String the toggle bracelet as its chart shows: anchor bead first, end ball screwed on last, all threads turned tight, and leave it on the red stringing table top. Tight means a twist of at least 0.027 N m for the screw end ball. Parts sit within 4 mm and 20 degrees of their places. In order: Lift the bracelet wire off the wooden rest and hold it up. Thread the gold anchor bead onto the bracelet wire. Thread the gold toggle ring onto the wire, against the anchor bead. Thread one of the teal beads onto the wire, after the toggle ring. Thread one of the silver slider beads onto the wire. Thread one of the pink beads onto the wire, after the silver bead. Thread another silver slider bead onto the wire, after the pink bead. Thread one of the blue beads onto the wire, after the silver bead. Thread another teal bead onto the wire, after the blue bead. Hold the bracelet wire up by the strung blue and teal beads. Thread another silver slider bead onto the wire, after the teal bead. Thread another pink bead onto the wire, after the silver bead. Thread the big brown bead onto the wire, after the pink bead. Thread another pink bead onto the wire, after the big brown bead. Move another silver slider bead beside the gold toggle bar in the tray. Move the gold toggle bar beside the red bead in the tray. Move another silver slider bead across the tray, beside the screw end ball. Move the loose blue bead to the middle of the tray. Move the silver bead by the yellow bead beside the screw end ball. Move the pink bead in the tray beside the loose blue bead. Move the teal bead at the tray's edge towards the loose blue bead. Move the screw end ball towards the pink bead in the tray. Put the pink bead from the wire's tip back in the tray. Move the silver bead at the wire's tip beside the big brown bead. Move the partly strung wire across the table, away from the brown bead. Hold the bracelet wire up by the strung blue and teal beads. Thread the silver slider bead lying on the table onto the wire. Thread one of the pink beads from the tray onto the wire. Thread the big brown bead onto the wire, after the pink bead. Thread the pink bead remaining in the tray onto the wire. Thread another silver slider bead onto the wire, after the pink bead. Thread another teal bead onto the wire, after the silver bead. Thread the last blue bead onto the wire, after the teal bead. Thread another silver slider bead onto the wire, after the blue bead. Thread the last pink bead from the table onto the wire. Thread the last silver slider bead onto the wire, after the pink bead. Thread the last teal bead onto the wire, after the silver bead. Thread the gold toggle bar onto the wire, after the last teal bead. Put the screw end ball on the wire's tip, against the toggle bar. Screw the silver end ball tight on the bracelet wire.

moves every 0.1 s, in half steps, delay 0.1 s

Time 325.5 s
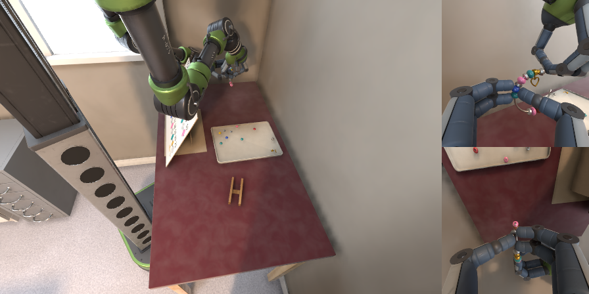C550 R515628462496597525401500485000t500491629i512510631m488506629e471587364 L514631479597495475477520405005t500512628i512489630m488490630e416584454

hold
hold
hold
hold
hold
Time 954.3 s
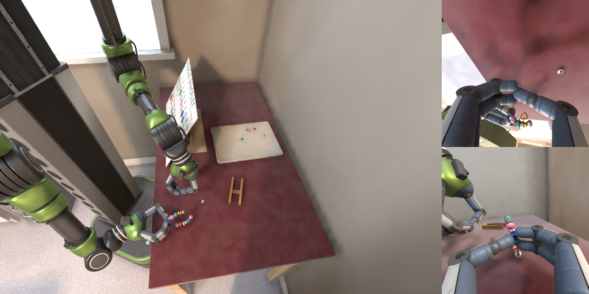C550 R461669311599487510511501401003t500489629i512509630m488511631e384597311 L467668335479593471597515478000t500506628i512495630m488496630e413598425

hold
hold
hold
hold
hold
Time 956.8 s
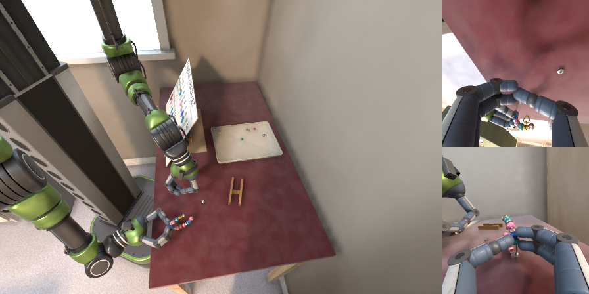C550 R463670307599487510511501401003t500489629i512509631m488511631e389597305 L467668335479593471597515478000t500506628i512495630m488496630e413598425

hold
hold
hold
hold
hold
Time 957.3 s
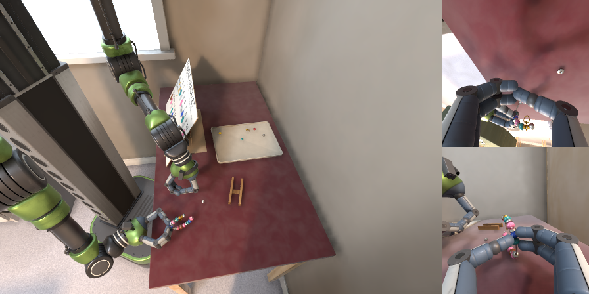C550 R463670307599487510511501401003t500489629i512509631m488511631e389597305 L467668335479593471597515479000t500506628i512495630m488496630e413598425

hold
hold
hold
hold
hold
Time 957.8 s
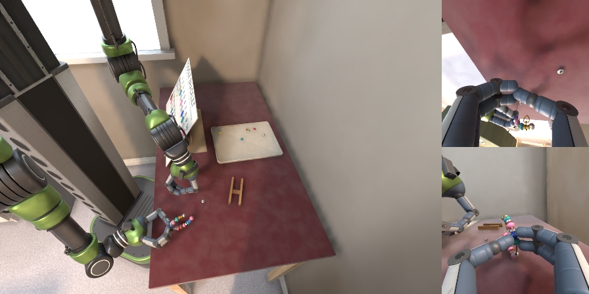C550 R463670307599487510511501401003t500489629i512509631m488511631e389597305 L467668335479593471597515479000t500506628i512495630m488496630e413598425

hold
hold
hold
hold
hold
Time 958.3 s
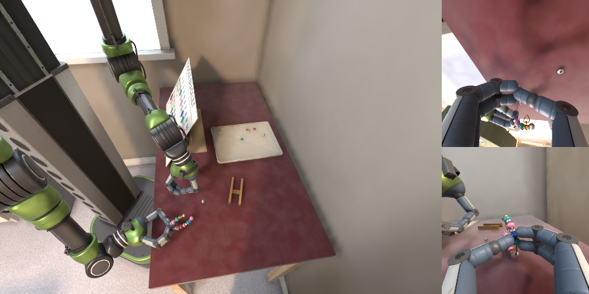C550 R463670307599487510511501401003t500489629i512509631m488511631e389597305 L467668335479593471597515478000t500506628i512495630m488496630e413598425

hold
hold
hold
hold
hold
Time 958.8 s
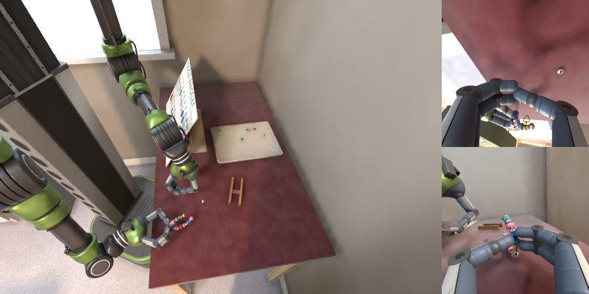C550 R463670307599487510511501401003t500489629i512509631m488511631e389597305 L467668335479593471597515478000t500506628i512495630m488496630e413598425

hold
hold
hold
hold
hold
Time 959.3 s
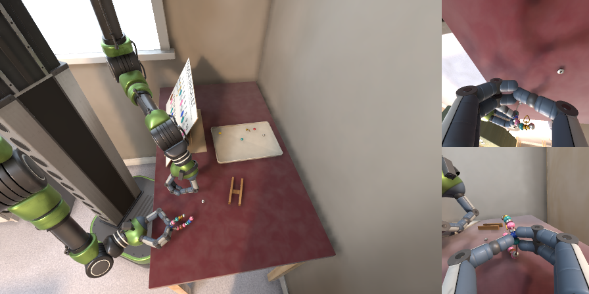C550 R463670307599487510511501401003t500489629i512509631m488511631e389597305 L467668335479593471597515478000t500506628i512495630m488496630e413598425

hold
hold
hold
hold
hold
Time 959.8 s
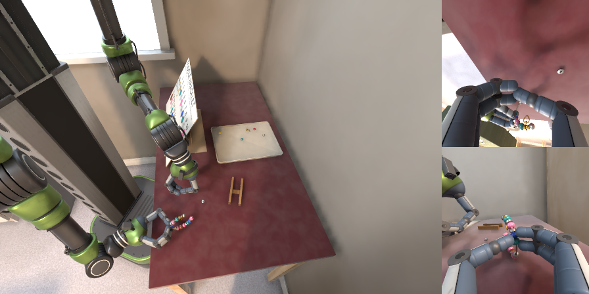C550 R463670307599487510511501401003t500489629i512509631m488511631e389597305 L467668335479593471597515478000t500506628i512495630m488496630e413598425

hold
hold
hold
hold
hold
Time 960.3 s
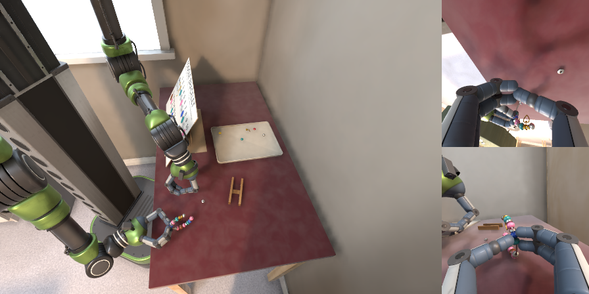C550 R463670307599487510511501401003t500489629i512509631m488511631e389597305 L467668335479593471597515478000t500506628i512495630m488496630e413598425

hold
hold
hold
hold
hold
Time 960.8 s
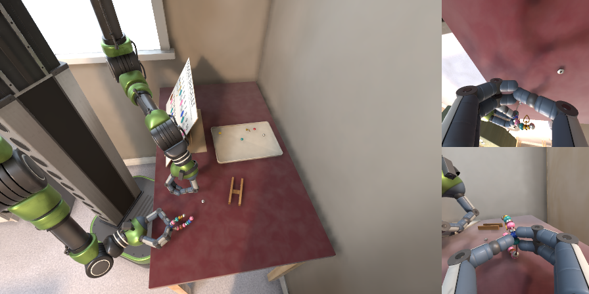C550 R463670307599487510511501401003t500489629i512509631m488511631e389597305 L467668335479593471597515478000t500506628i512495630m488496630e413598425

hold
hold
hold
hold
hold
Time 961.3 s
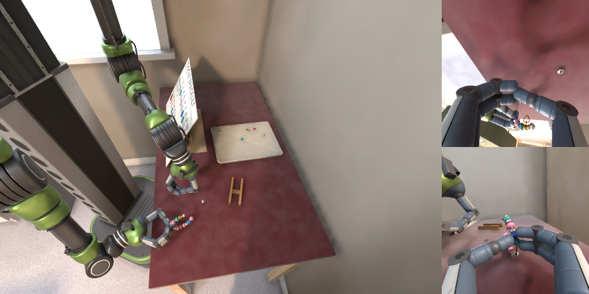C550 R463670307599487510511501401003t500489629i512509631m488511631e389597305 L467668335479593471597515478000t500506628i512495630m488496630e413598425

hold
hold
hold
hold
hold
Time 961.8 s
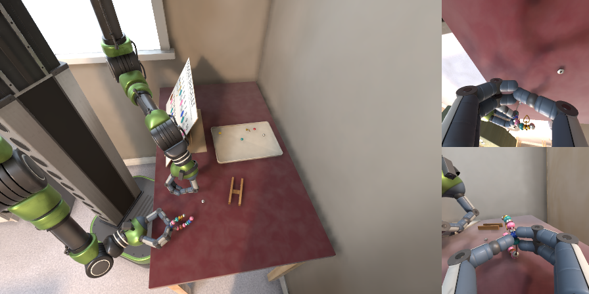C550 R463670307599487510511501401003t500489629i512509631m488511631e389597305 L467668335479593471597515478000t500506628i512495630m488496630e413598425

hold
hold
hold
hold
hold
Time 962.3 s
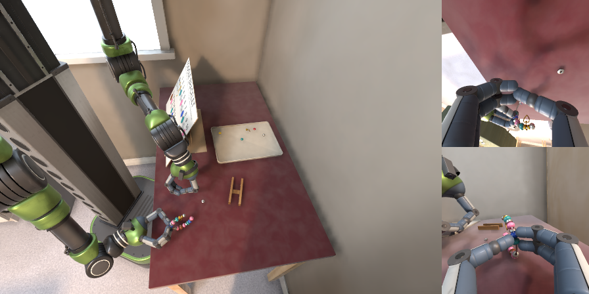C550 R463670307599487510511501401003t500489629i512509631m488511631e389597305 L467668335479593471597515478000t500506628i512495630m488496630e413598425

hold
hold
hold
hold
hold
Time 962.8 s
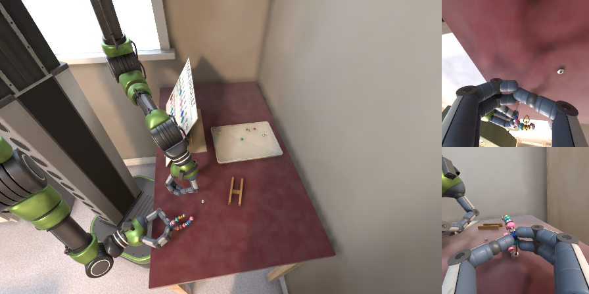C550 R463670307599487510511501401003t500489629i512509631m488511631e389597305 L467668335479593471597515478000t500506628i512495630m488496630e413598425

hold
hold
hold
hold
hold
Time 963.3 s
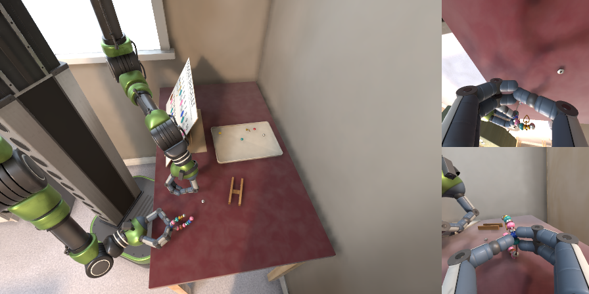C550 R463670307599487510511501401003t500489629i512509631m488511631e389597305 L467668335479593471597515478000t500506628i512495630m488496630e413598425

hold
hold
hold
hold
hold
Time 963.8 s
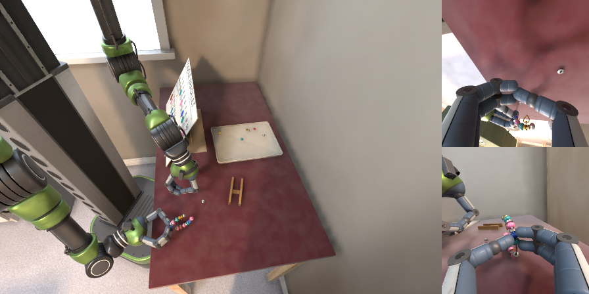C550 R463670307599487510511501401003t500489629i512509631m488511631e389597305 L467668335479593471597515478000t500506628i512495630m488496630e413598425

hold
hold
hold
hold
hold
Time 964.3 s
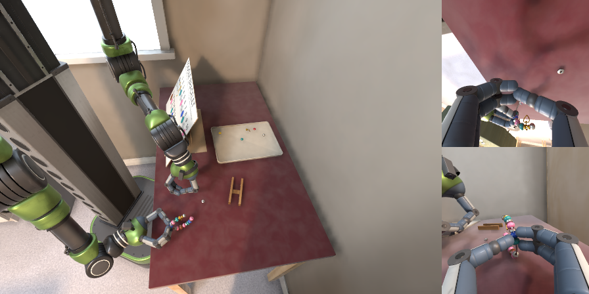C550 R463670307599487510511501401003t500489629i512509631m488511631e389597305 L467668335479593471597515478000t500506628i512495630m488496630e413598425

hold
hold
hold
hold
hold
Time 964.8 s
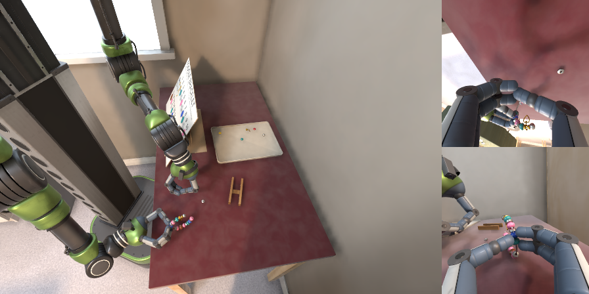C550 R463670307599487510511501401003t500489629i512509631m488511631e389597305 L467668335479593471597515478000t500506628i512495630m488496630e413598425

hold
hold
hold
hold
hold
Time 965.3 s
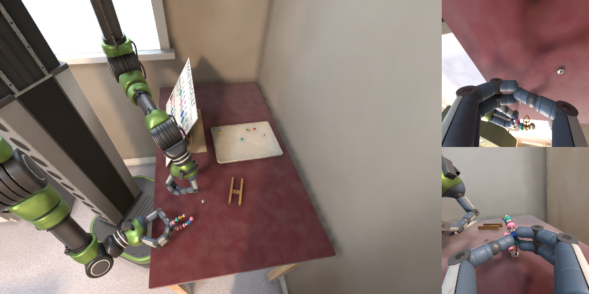C550 R463670307599487510511501401003t500489629i512509631m488511631e389597305 L467668335479593471597515478000t500506628i512495630m488496630e413598425

hold
hold
hold
hold
hold
